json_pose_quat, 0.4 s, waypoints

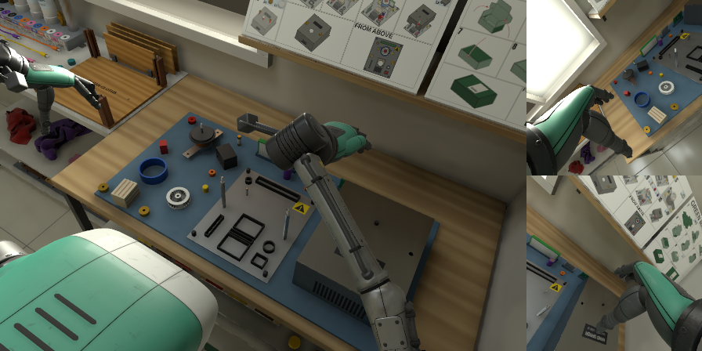R 594 -29 295, 23 -10 -97, 97 14 21, 96, tips 15 -12 123, 21 106 124, 4 106 125, -13 107 122, -28 104 102. L 363 473 265, 0 0 -100, -100 0 0, 96, tips 15 12 123, 21 -106 124, 4 -106 125, -13 -107 122, -28 -104 102. Base. Camera 136 -239 811, 52 42 -75, 66 -75 4
{"right": {"position": [0.594, -0.029, 0.295], "rotation": [0.122, 0.656, 0.744, 0.037], "gripper": 0.096, "thumb": [0.015, -0.012, 0.123], "index": [0.021, 0.106, 0.124], "middle": [0.004, 0.106, 0.125], "ring": [-0.013, 0.107, 0.122], "little": [-0.028, 0.104, 0.102]}, "left": {"position": [0.363, 0.473, 0.265], "rotation": [0.000, 0.707, -0.707, 0.000], "gripper": 0.096, "thumb": [0.015, 0.012, 0.123], "index": [0.021, -0.106, 0.124], "middle": [0.004, -0.106, 0.125], "ring": [-0.013, -0.107, 0.122], "little": [-0.028, -0.104, 0.102]}, "base": [0.000, 0.000, 0.000]}

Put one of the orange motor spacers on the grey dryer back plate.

{"right": {"position": [0.594, -0.030, 0.294]}, "left": {"rotation": [0.000, 0.707, -0.708, 0.000]}, "base": [0.013, 0.096, -0.118]}
